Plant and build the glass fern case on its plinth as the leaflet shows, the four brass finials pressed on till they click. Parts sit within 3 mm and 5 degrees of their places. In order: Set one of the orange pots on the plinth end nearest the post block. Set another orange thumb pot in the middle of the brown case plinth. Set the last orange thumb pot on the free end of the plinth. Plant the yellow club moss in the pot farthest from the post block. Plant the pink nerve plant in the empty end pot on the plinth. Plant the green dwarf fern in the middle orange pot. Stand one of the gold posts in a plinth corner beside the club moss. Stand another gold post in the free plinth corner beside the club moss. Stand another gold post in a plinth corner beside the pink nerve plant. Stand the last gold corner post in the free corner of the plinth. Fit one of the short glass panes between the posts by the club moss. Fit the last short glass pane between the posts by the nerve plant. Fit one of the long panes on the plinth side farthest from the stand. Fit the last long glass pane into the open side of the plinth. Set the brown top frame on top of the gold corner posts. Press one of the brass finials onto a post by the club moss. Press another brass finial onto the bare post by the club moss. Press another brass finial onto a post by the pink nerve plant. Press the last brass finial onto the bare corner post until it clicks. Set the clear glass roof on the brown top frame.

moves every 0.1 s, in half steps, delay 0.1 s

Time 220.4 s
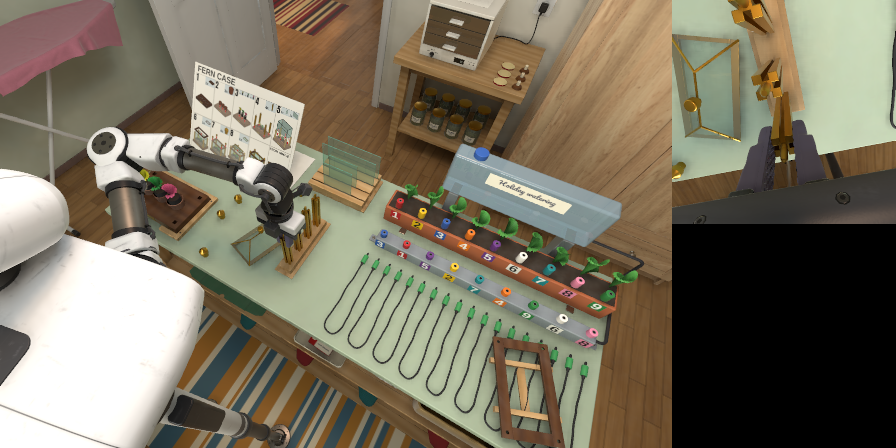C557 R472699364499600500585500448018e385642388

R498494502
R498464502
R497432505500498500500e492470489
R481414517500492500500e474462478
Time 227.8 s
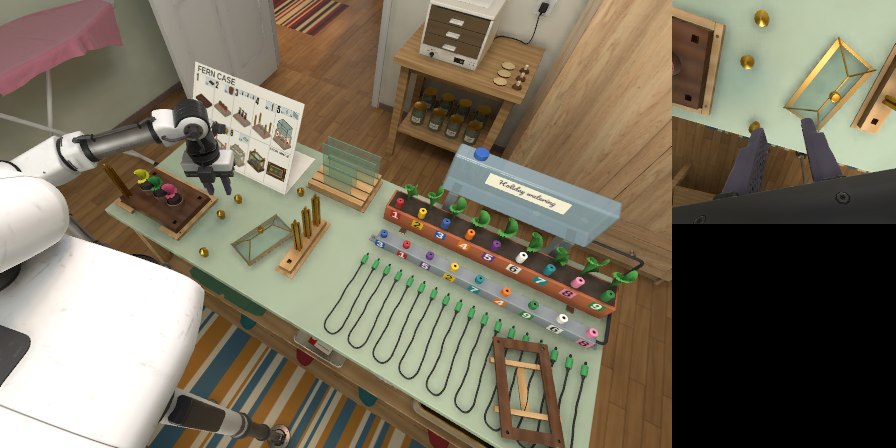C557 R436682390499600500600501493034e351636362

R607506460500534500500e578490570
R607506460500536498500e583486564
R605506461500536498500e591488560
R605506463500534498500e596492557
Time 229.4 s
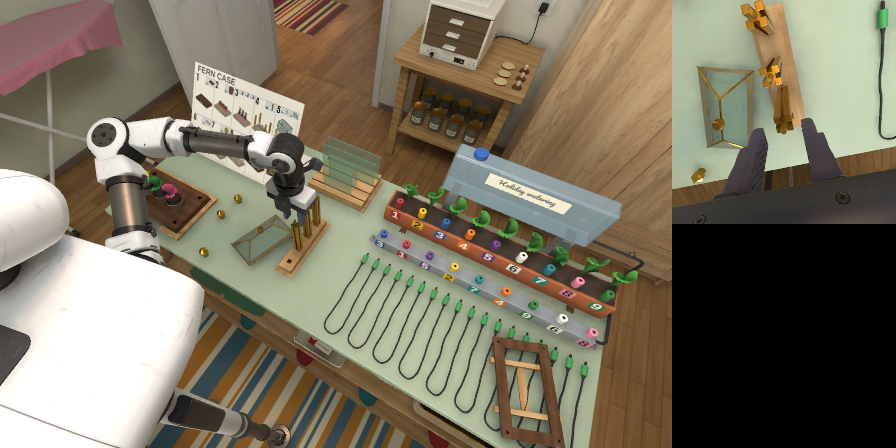C557 R478691375499600500585500447034e389635387

R500536500
R498532500
R500528500
R500516500
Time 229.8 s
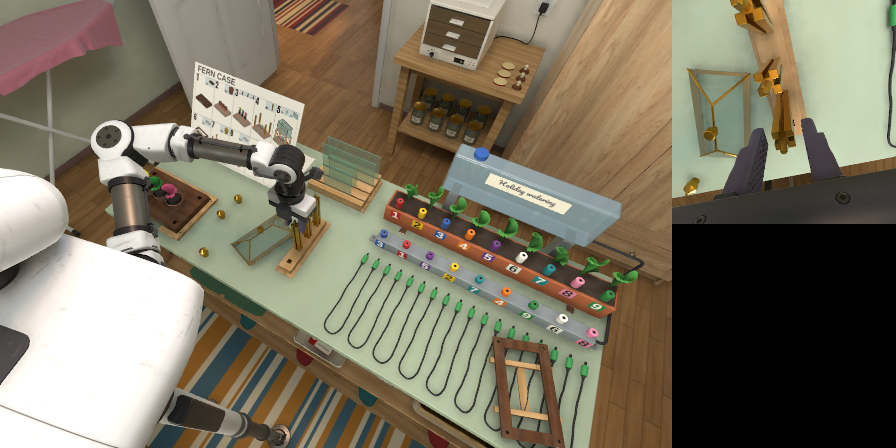C557 R478698375499600500585500447034e389638388

R500506500
hold
hold
R500500500500500500466
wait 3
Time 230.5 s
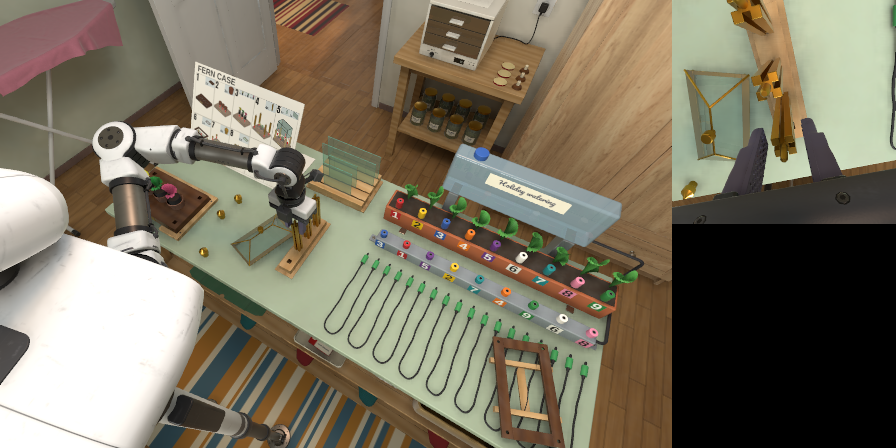C557 R478699374499600500585500447028e389638388

hold
hold
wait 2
R500494500
R498466500
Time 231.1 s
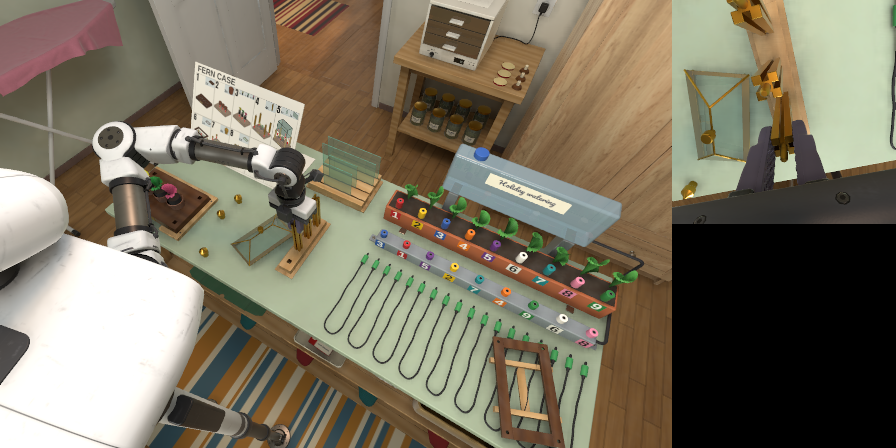C557 R478699374499600500585500447018e389638388

R494432503500498500500e493466485
R482412511500492500500e478458477
R463408522500486500500e461462470
R437428539500478500500e438478466
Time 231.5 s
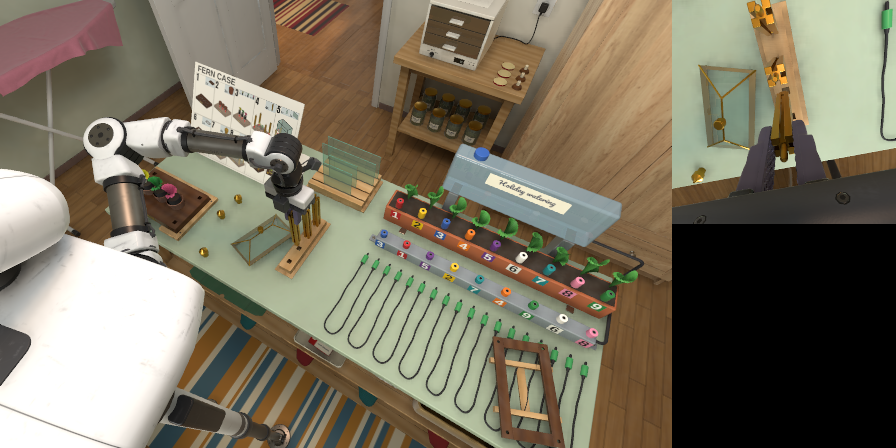C557 R476685376499600500587500450018e384631384

R417454550500470500500e421492460
R408482555500466500500e414506457
R404500556500464500500e418514455
R404510558500464502500e424516454
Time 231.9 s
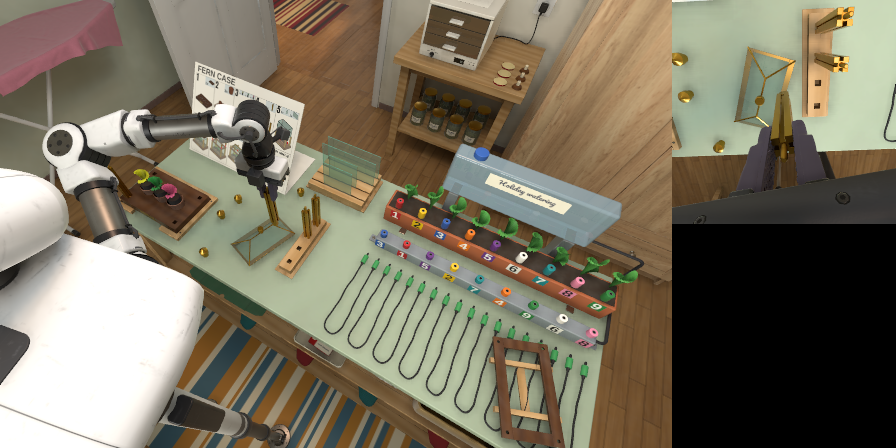C557 R458677387500600499596500470018e367632375

R404512558500464502500e430516453
R404512558500464500500e437514451
R404510556500466500500e444514452
R404510556500466500500e450516455
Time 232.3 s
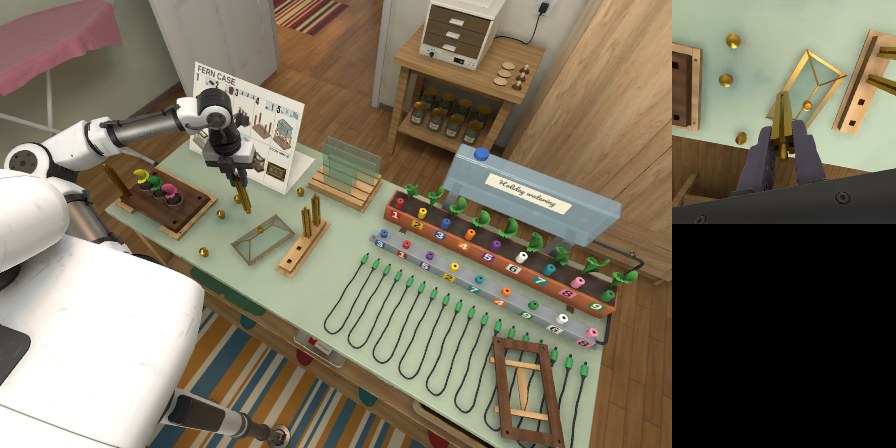C557 R438679399500600499600500497018e353635365

R404510558500464502500e457514458
R404510558500464502500e466510463
R404512558500464500500e470510466
R404512558502464500500e475508470
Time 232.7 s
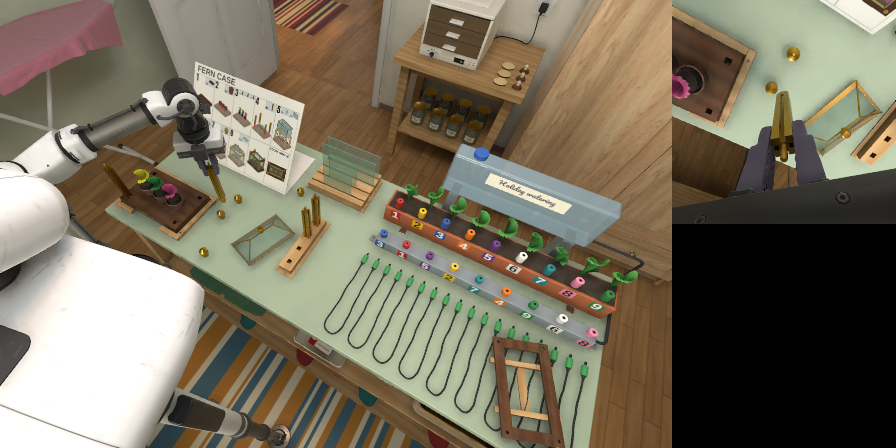C557 R417681411500600499597500523018e345638356

R404510558502464502500e480510477
R404508556500466502500e485510482
R404510556500466500500e490508487
R404510558500464500500e493508493
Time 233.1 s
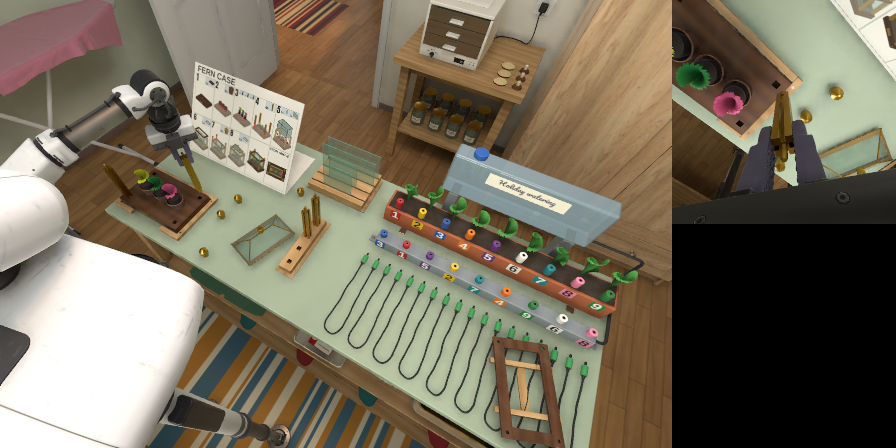C557 R396684423500600499588500547018e342640352

R404510558500464500500e498508502
R406512558500464500500e501506504
R406512558500466502500e506508511
R406510558500466502500e511506518
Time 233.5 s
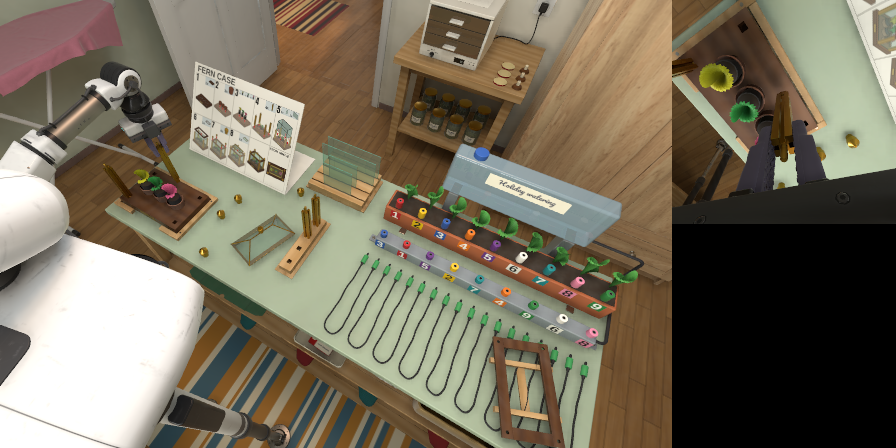C557 R376686435501600499572500569018e342642354

R410512555500466502500e514510524
R424514547502470500500e512512524
R443514536502478500500e511510520
R469510519
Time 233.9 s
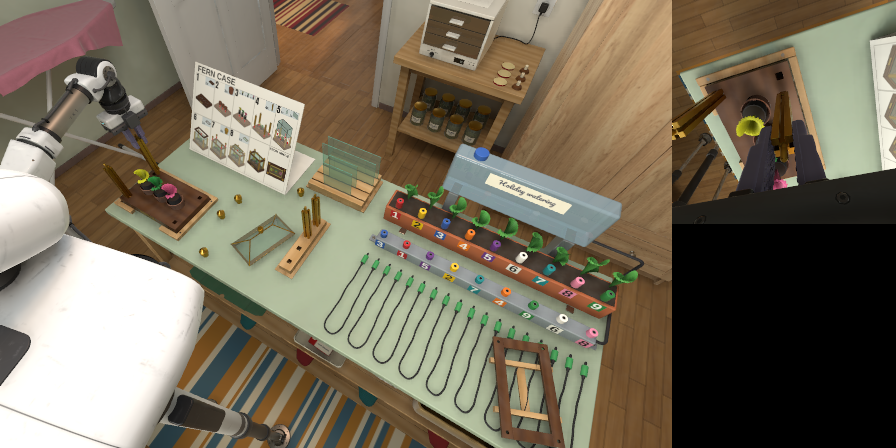C557 R356690447501600499553500585018e344645358

R493502507500498502500
R502498502
hold
hold
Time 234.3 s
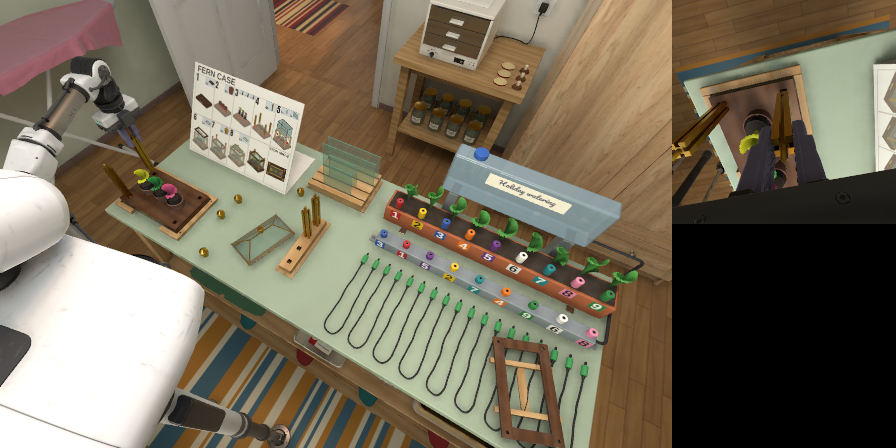C557 R355690448500600499552501585018e345645359

R500502502
R500508502
R500518502
R500524500
R500528500
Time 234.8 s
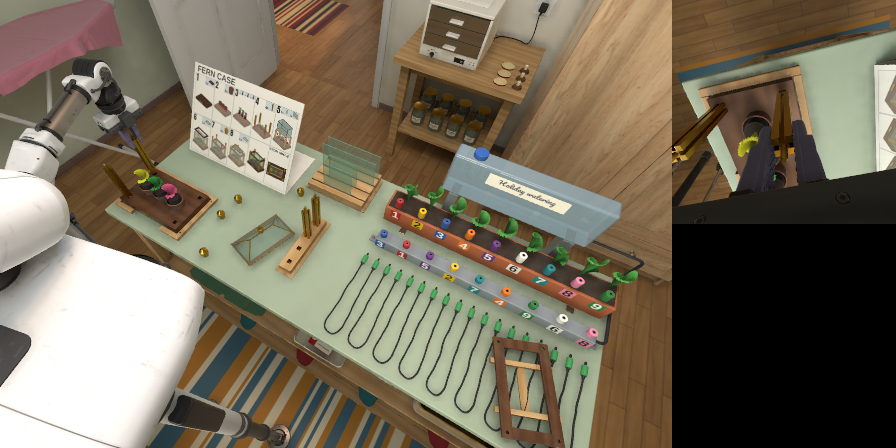C557 R355694448500600499552501585018e344647359

R502526500
R502518500
R500506500
hold
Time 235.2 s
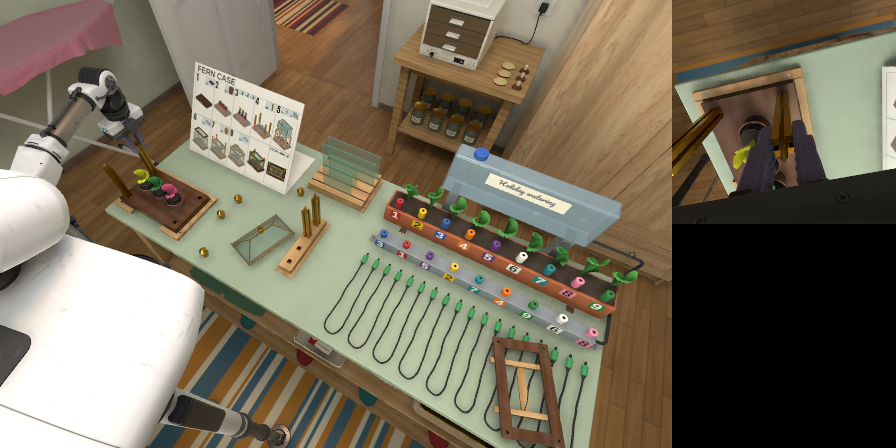C557 R355698448500600499552501585018e344649359

hold
R500500500500500500516
hold
hold
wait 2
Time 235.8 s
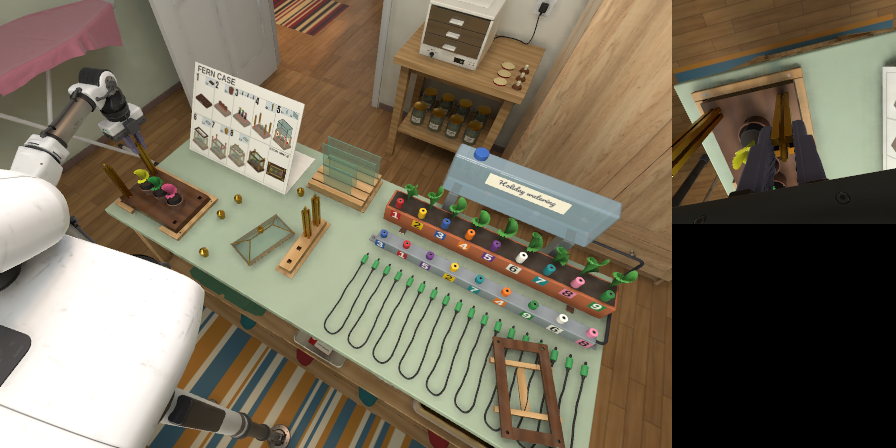C557 R355698448500600499552501585029e344649359

hold
R502482500
R508450497500502500500e506472497
R519422491500506500500e510456496
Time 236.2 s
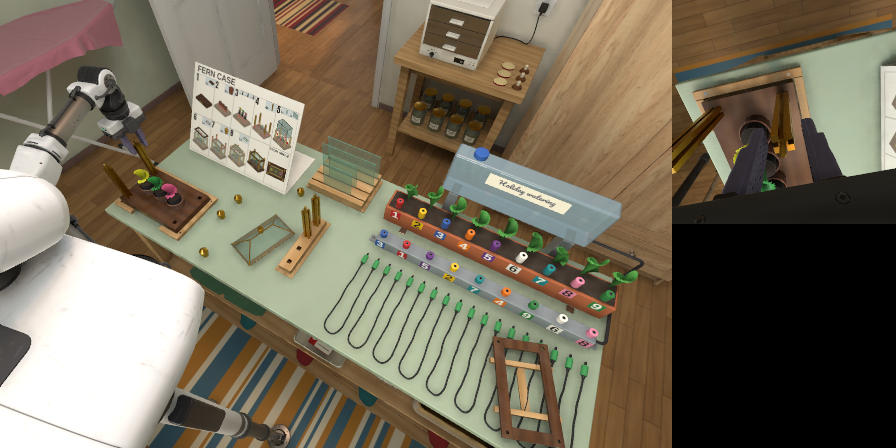C557 R356693448500600499553501585034e344646359

R534410482500512500500e509452494
R556428473500520500500e504462489
R579462463500528500500e495480483
R596490454500532500500e491492483
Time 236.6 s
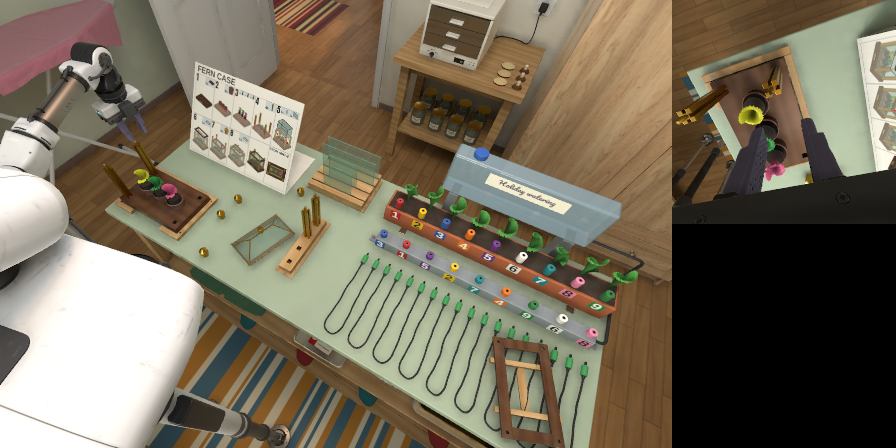C557 R370678441500600500566501575034e345639356

R601500451500534498500e494494491
R601504451498536498500e497498494
R600506451500536500500e500502502
R601508451500536500500e505502507
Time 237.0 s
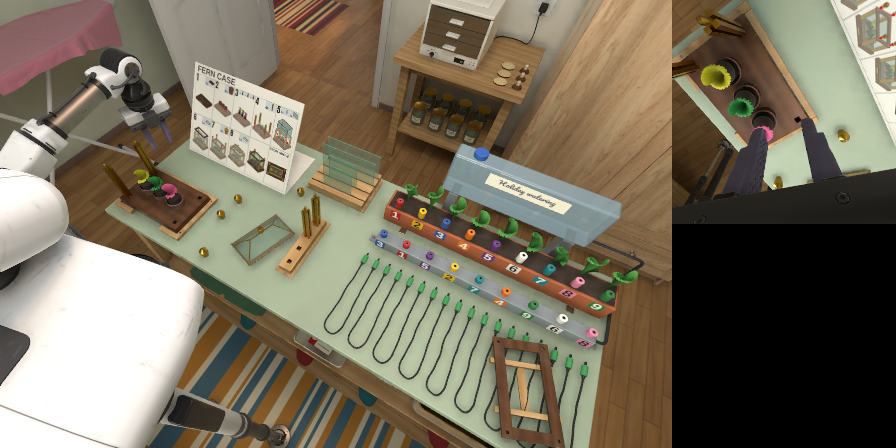C557 R391679430499600500583501555034e344638355

R601506451500536498500e510498513
R601506451498534498500e515498520
R600506451498534500500e518500525
R601506451500536500500e523502531
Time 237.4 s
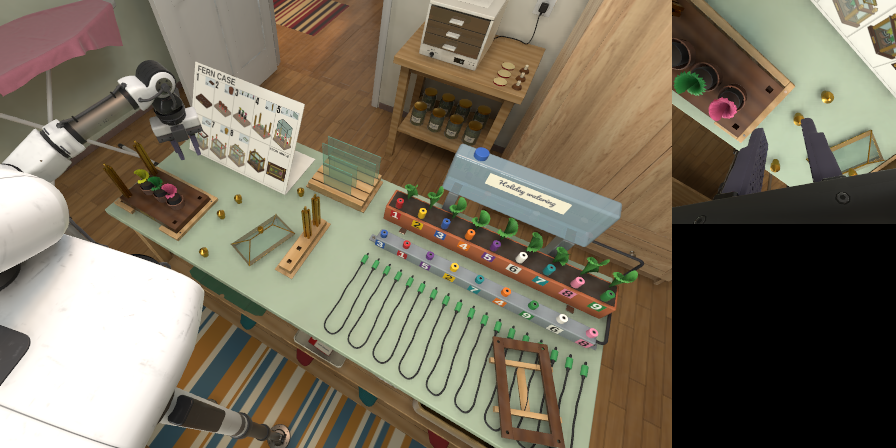C557 R410680421499600499594501535034e347637359

R602506453500536498500e528500534
R600506453500534498500e534498537
R600506451500534500500e539498540
R600506451500534500500e546498543
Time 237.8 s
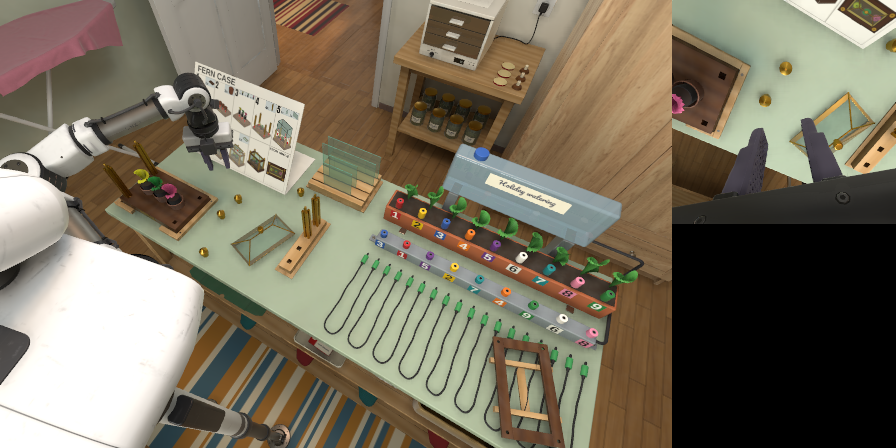C557 R434682410499600500600501506034e354637367

R600506451500536498500e552496544
R600506451498536498500e560496547
R600504451500534500500e567496548
R601506451500534500500e572496547
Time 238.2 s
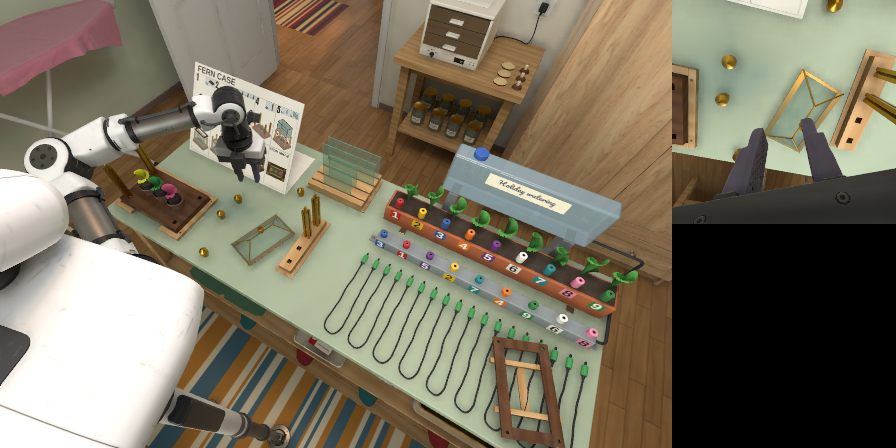C557 R455683399499600500598501480034e367636377

R601506451500536500500e578496544
R600506451500536500500e584496541
R600504451500534498500e587496537
R590504457500530498500e582500531
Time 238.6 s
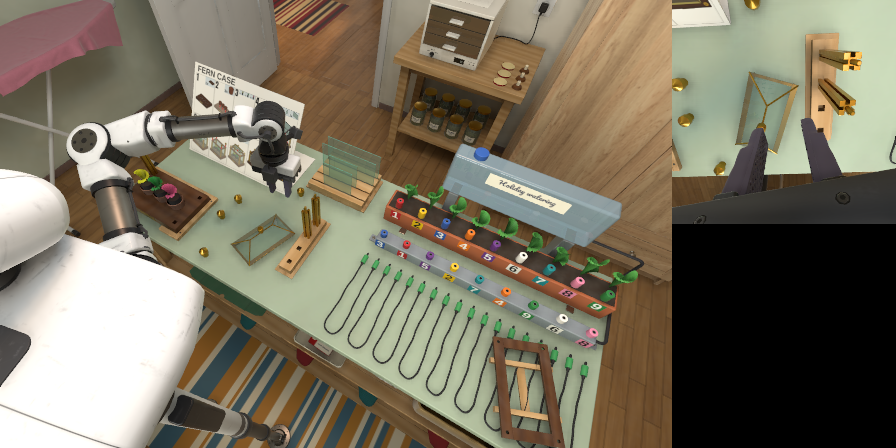C557 R474684390499600500591501458034e385635386

R571504466500526500500e571502523
R547504478500518500500e547500513
R521502491
R504500497
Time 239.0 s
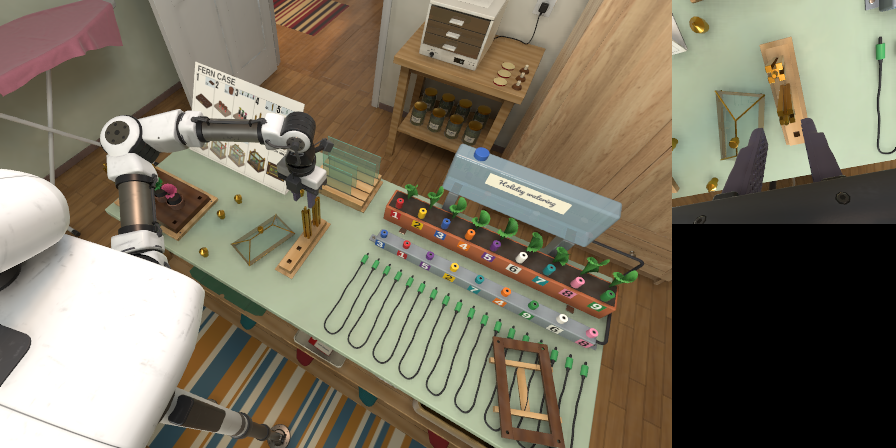C557 R485685385499600500585501447034e396635389

hold
hold
R500512500
R500526500500498500500
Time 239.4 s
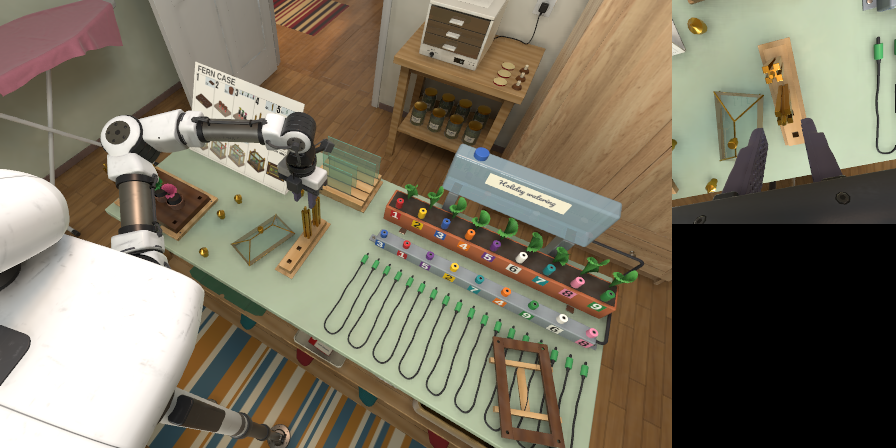C557 R485686385499600500585501447034e395635389

R500536500
R500538500
R500536500
R500536500e494510503
